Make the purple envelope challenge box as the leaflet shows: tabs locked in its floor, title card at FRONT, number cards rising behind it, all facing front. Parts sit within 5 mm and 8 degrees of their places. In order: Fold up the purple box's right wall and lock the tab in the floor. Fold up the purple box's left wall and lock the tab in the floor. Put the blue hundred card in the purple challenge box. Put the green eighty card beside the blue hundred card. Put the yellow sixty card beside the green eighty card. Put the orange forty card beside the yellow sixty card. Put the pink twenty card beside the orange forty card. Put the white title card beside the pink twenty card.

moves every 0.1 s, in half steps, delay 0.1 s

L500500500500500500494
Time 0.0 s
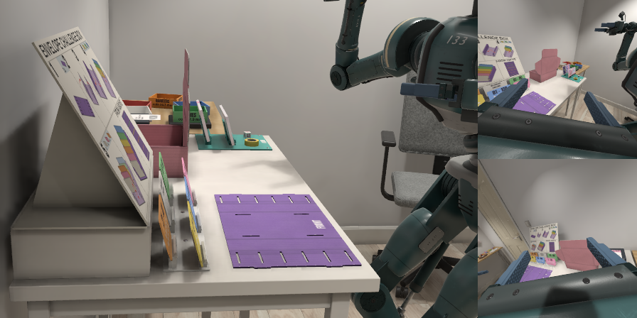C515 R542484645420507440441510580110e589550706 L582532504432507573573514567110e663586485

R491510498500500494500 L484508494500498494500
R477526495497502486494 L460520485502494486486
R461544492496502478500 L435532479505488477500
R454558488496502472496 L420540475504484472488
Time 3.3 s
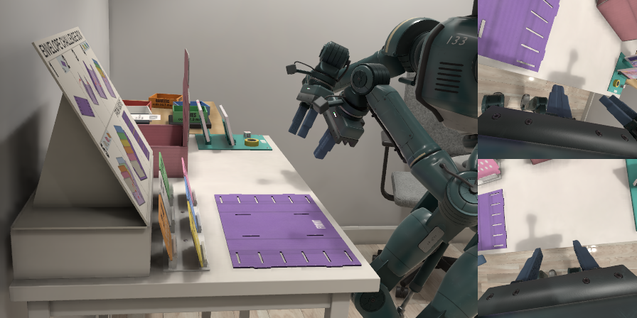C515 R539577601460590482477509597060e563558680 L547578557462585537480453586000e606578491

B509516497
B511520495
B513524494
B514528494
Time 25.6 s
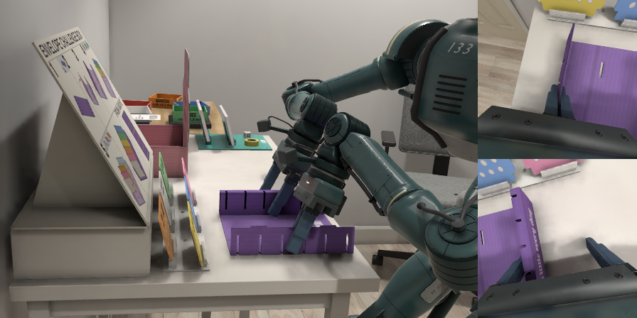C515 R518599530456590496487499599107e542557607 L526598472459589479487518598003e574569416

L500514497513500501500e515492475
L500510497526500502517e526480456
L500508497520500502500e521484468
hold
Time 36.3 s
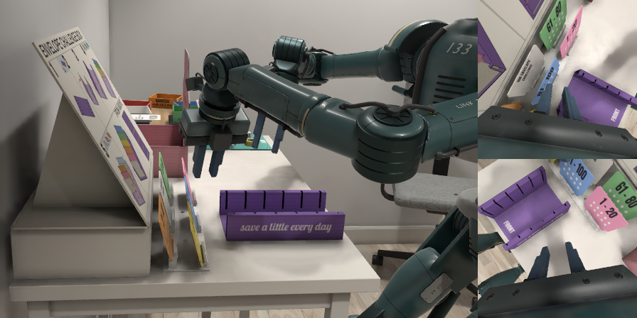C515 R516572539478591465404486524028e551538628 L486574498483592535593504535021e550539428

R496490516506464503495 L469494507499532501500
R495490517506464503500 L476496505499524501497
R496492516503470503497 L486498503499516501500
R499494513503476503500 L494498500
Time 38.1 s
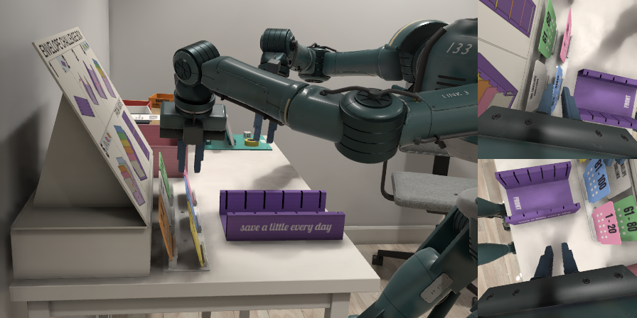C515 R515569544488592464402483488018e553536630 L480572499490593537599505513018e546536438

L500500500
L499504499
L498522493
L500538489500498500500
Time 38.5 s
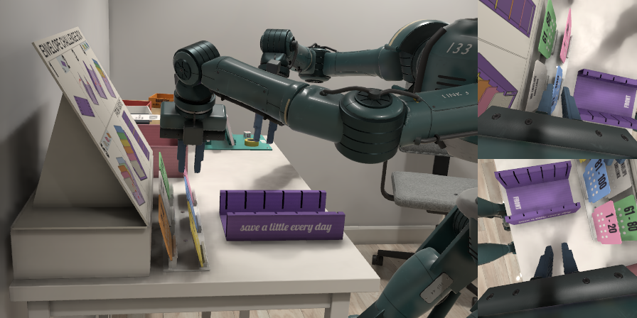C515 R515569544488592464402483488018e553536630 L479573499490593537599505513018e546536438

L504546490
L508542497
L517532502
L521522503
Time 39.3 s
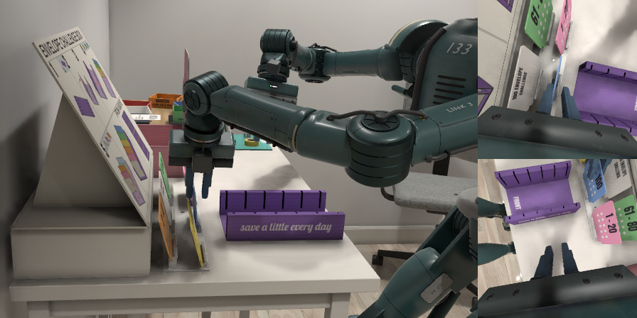C515 R515569544488592464402483488018e553536630 L483584498490593536599505514018e549542434

hold
L500500500
hold
R496500499 L500498500
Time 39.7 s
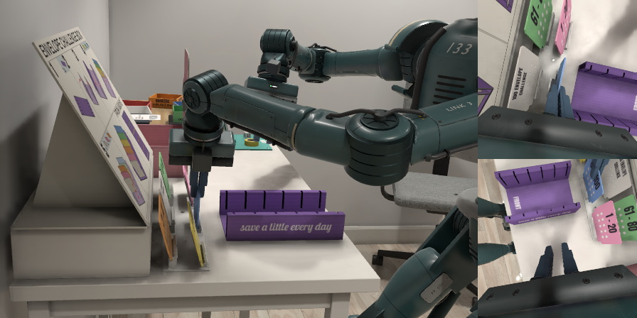C515 R515569544488592464402483488018e553536630 L484584498491593536599505514002e549542434

R474500493501500499500 L500478500
R448500485503500497500 L501454501
R425500478504500496500 L513438501
R411500475505500494500 L528438502
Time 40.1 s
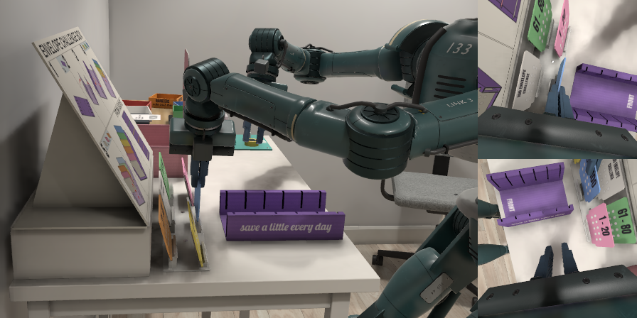C515 R508569542490593465402485488018e549536627 L484577498490593536599505514002e548540434

R405500473505500494500e449488434 L553460508500500497500
R404500471504500496500 L567488510500500494500
R404500471504500496500 L557508509503500494500
R404500471507500495500 L536512506501500496500
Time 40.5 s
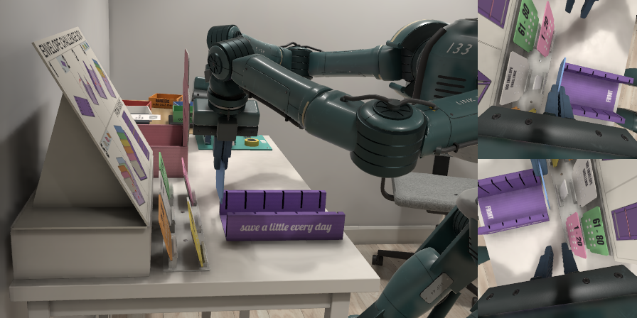C515 R487569537494595469401490487018e538535613 L496571500492593536599503514002e550537428

R404500471506502497500 L516510504
R410500474506502497500 L506504503
R426502480
R447500487503500500500 L500500500
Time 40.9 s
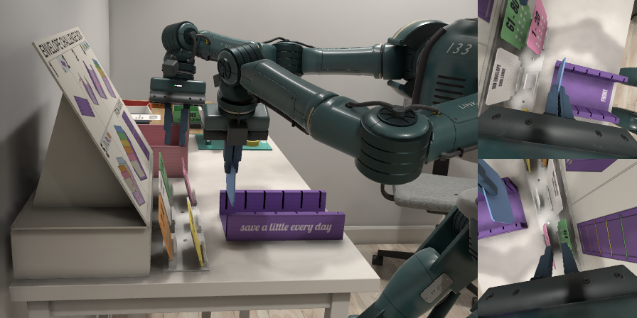C515 R468569531498596473401495487018e530531592 L499572500494593536599501514002e551539426

R471500493
R490500496500500500500
hold
hold
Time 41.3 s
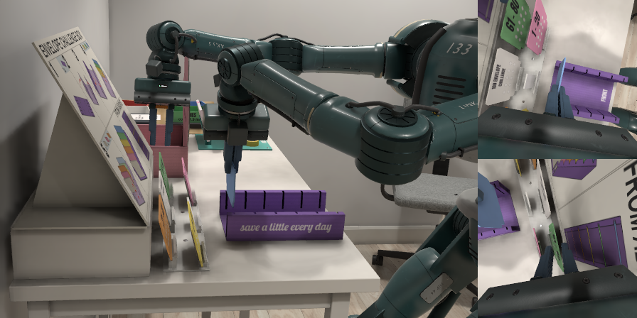C515 R463570530499596473401496487018e528528582 L499572500494593536599501514002e551539426

hold
L500512500
L501524501
L501530501
L500526500
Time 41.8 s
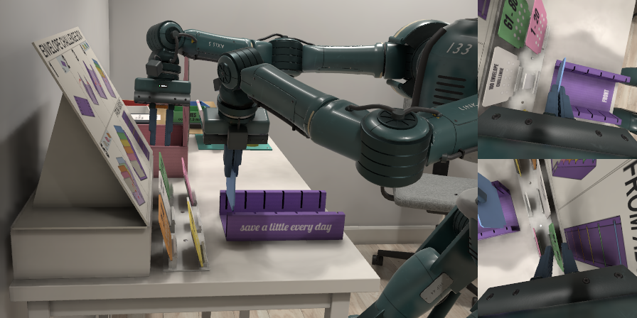C515 R463569530499596473401495487018e528528582 L499575501494593536599501514002e552540426

L500516500
hold
hold
hold
R503520508 L500510500
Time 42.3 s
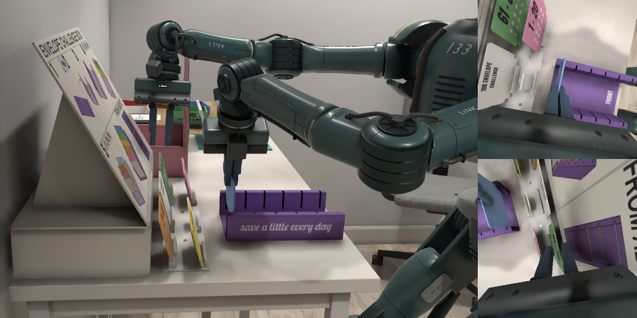C515 R463569530499596473401495487018e528528582 L499579501494593536599501514002e552542426

R506538514501500501500 L500522500
R509546511 L499528499
R513540504 L499526499
R520530505 L500524500
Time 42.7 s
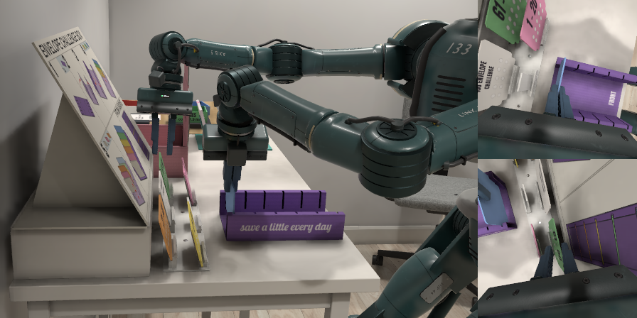C515 R464577532498597474401495487018e529533587 L499583500494593536599501514002e553544426

R523522505 L500518500
R517510502 L500510500
L500504500
hold
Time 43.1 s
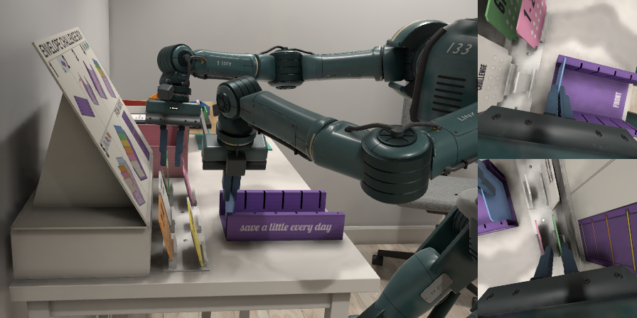C515 R468581532498597474401495487018e530535591 L499586500494593537599501514002e553545426

R499500499500500500482 L500502500500500500516
hold
R500500500
hold
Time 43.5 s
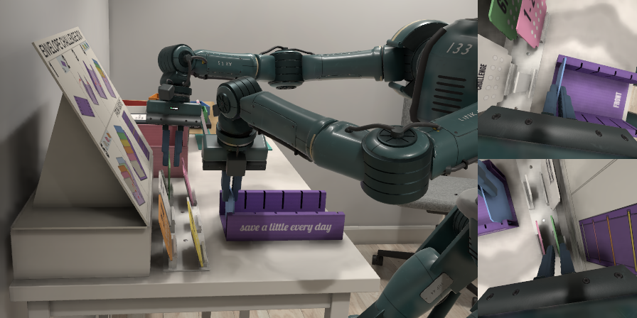C515 R468581532498597474401495487007e530535591 L499586500494593537599501514010e553546426

R500496500 L500496500
R500474500 L500476500
R501446499 L498454496
R508424494 L492448476
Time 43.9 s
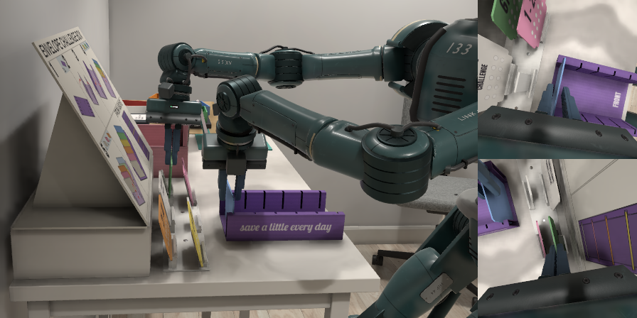C515 R468577532498597474401495487001e529533591 L499583500494593537599501514018e552543426

R522420485 L481454453499500501500
R548448465501500499500 L473470432
R571482449500500497500 L468484419496502502500
R581500441501500496500 L465492414496502502500
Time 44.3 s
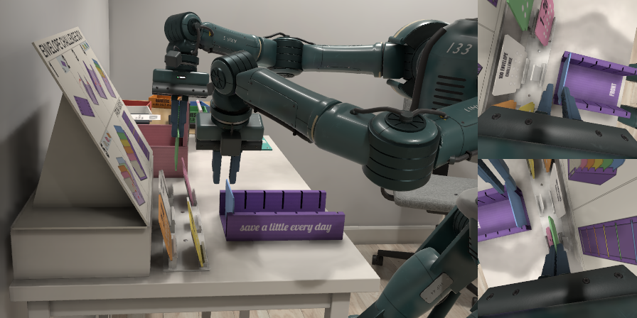C515 R473564528498597474401494487001e529528591 L495575491493593536599502514018e553540423

R581502441 L467492415496500502500
R582502440500498497500 L467492418497500503500
R582502440500498497500 L470492423497500503500
R581502441 L476494440496500502500
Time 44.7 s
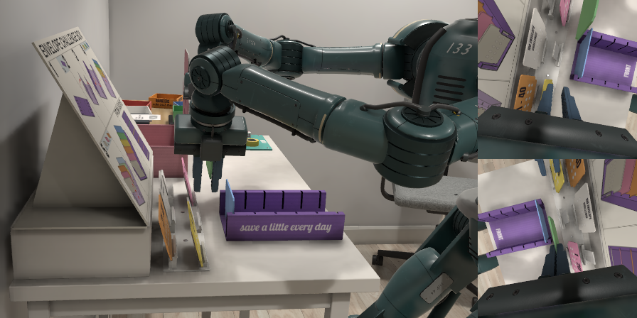C515 R491564515500597474401496487001e529530591 L488573473492594533599504513018e556537418

R574502446500498497500 L483496457
R556506459 L491498478
R536510473500500497500
R518508487
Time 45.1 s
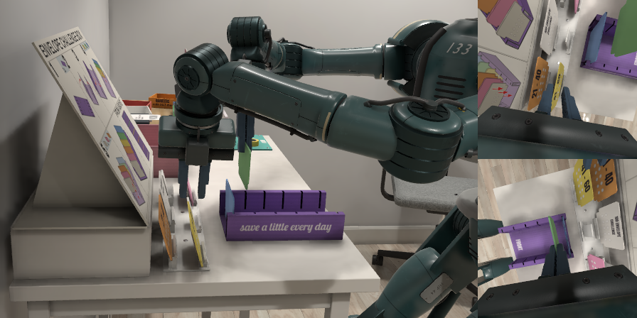C515 R506565504501597475401497486001e529531587 L484572463491594532599505513018e556535417

hold
hold
hold
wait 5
R500520503
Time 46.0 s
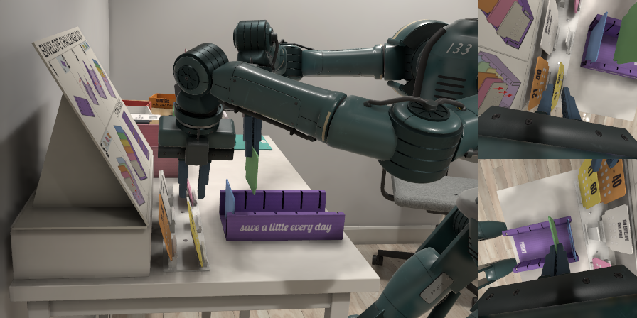C515 R508566502502597474401498486001e528532586 L484572463491595531599505513018e556535417

R502540504501502499500
R502546504
R500542503
R499536501
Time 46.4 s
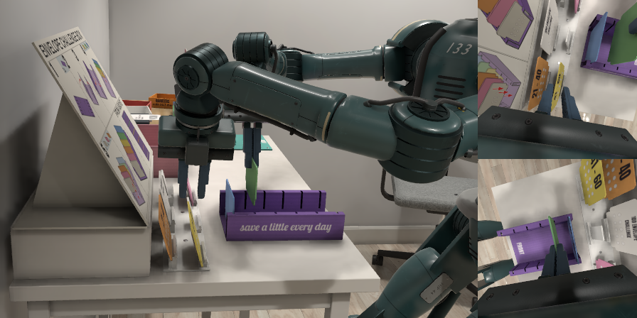C515 R508574503502597475401499487001e529536587 L484572463491595531599505513018e556535417

R500530500
R500518500
hold
hold
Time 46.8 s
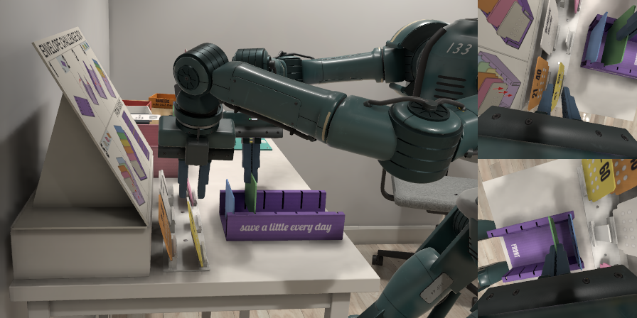C515 R508579503502597475401499487001e530538587 L484572463491595531599505513018e556535417

hold
R500510500 L500522500
R500522500 L503546500500498500500
R500528500 L506554500
R500526500499500499500 L510544501
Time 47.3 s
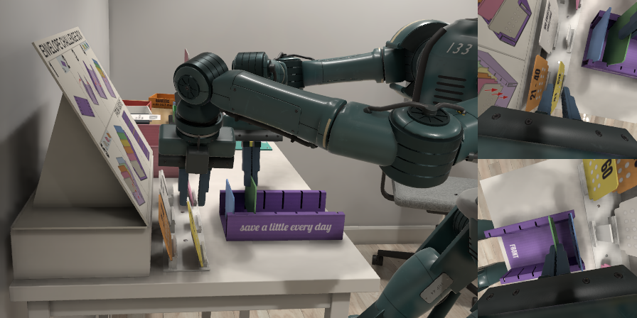C515 R508581503502597475401499487001e530539587 L484577463491595531599505514018e557537416

R500524500 L517532502
R499518501 L521524503
R500510500 L517512502
L507504501
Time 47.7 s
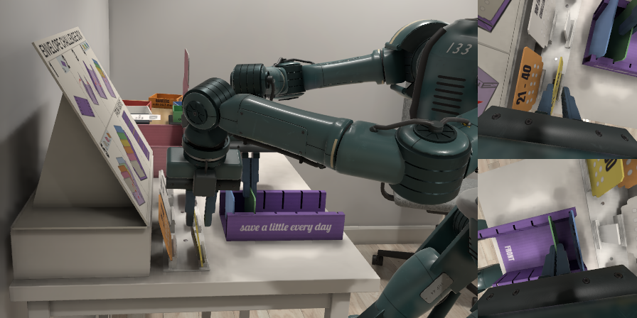C515 R508586503503597474401499487001e530542588 L487584463491595531599505514018e560541414

hold
R500506500500500500517 L497500500500500500482
hold
hold
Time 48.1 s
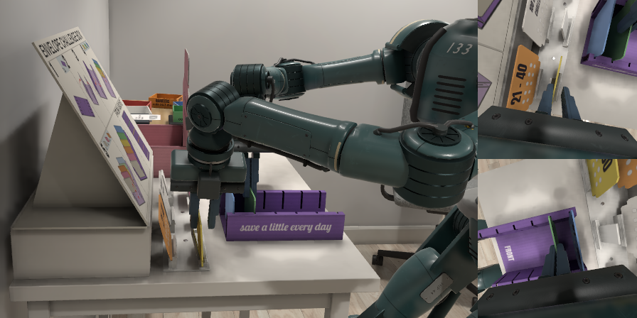C515 R508587503503597474401499487010e530542588 L488585464491595531599505514008e560542413

hold
hold
hold
R500496500 L500494500
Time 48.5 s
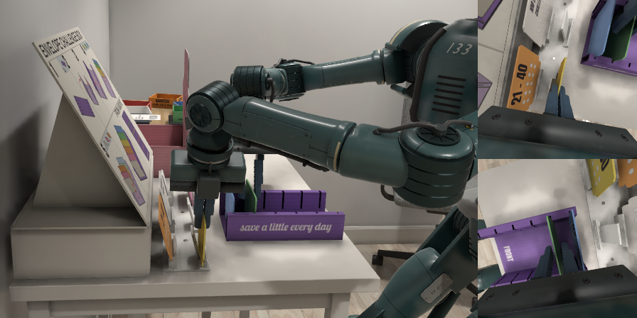C515 R508587503503597474401499487018e530542588 L488585464491595531599505514002e560542413

R500474500 L500472500
R502450504 L500444500
R504444528499500504500 L503418503
R508454559497500506500 L509410511
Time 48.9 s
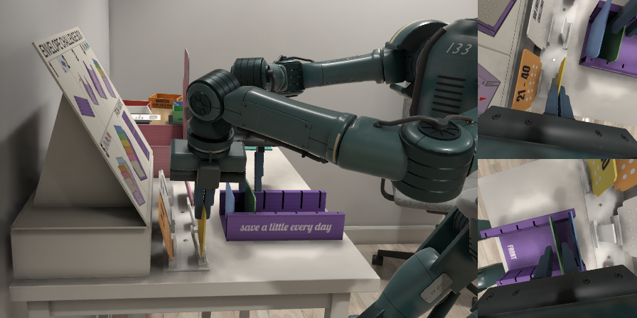C515 R508581503503597474401499487018e530539588 L488579464491594531599505514002e559539413

R512468582493500507500 L530434538
R512480590492500509500 L550468567499502499500
R514486594493500510500 L560492580500502497500
R514486591495500509500 L562498584501502496500
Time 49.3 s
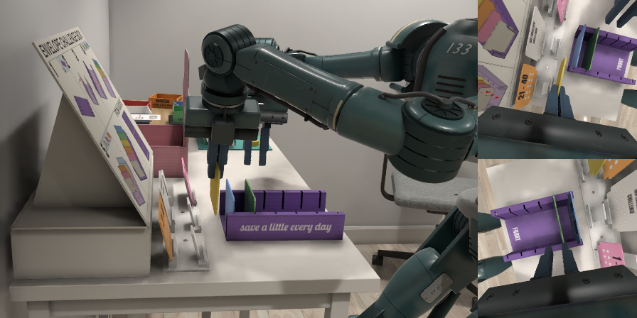C515 R511574519497595470401493487018e535537605 L494565472491595531599505514002e558534413

R514488591495500509500 L562500584
R513488586493498507500 L562500584500500497500
R510490569495498506500 L560502582500500497500
R508494548496500504500 L557502577500502497500
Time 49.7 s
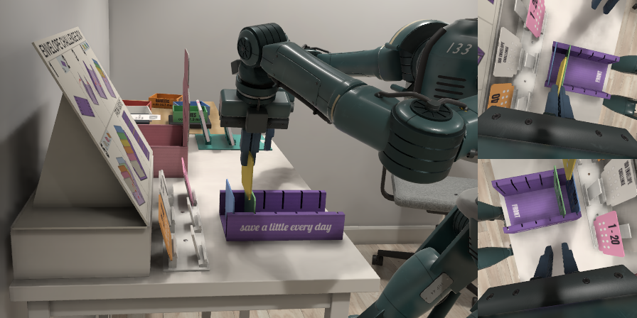C515 R514571539490593465402485487018e548536625 L508565490493595532599503513002e556535417

R502498524 L543506559
R500498508 L527510539
L513508518501500499500
hold
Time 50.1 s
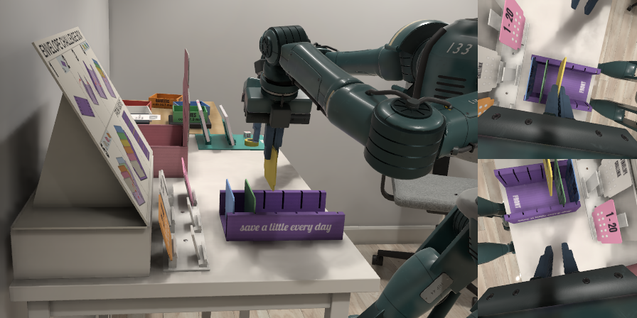C515 R515570545488592464402483488018e554535631 L517566503494595531599502512002e553536422

hold
hold
hold
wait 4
L500520500
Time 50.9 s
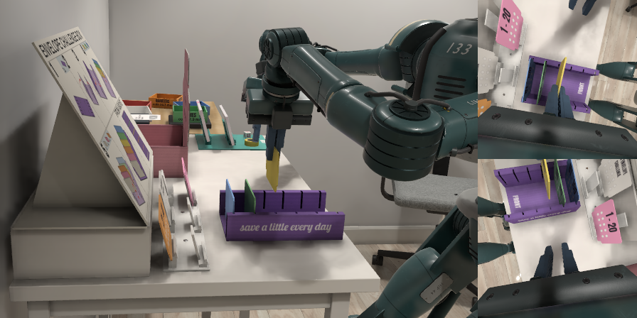C515 R515570545488592464402483488018e553535631 L518566504495595532599501512002e553536422

L499538499500498500500
L499544499
L499540499501498499500
L500534500
